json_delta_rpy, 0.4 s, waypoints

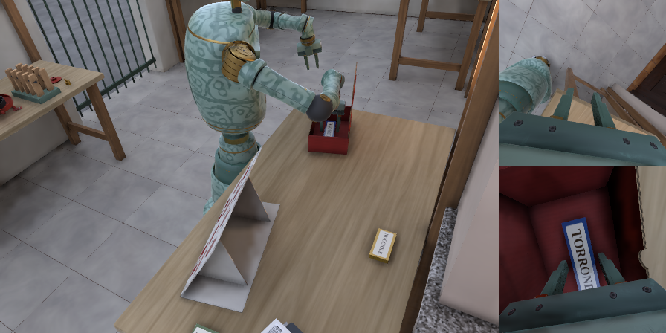R 414 -132 31, -6 -20 -98, -96 28 1, 56. L 397 244 142, 17 0 -99, 97 -18 16, 34. Base. Camera 141 -1460 978, -5 76 -64, 99 -2 -10

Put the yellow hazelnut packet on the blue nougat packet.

{"right": {"position": {"x": 0.2, "y": 0.3, "z": 79.5}}, "left": {"position": {"x": -0.2, "y": -0.1, "z": 0.1}}, "base": {"forward": 0.1, "left": 0.0, "turn_left": 0.0}}
